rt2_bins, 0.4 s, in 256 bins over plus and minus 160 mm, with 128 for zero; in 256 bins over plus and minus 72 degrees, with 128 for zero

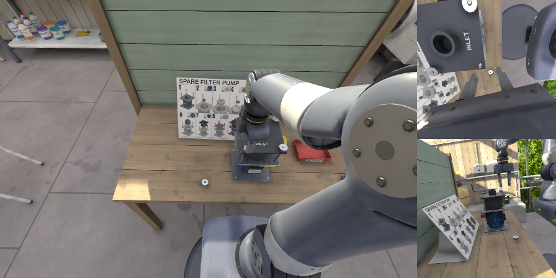R 366 46 299, -1 1 -100, -98 -21 1, 44. Base. Camera 13 157 799, 59 2 -81, 4 -100 0

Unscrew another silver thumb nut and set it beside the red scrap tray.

0 139 56 150 128 128 71 153 128 128 128
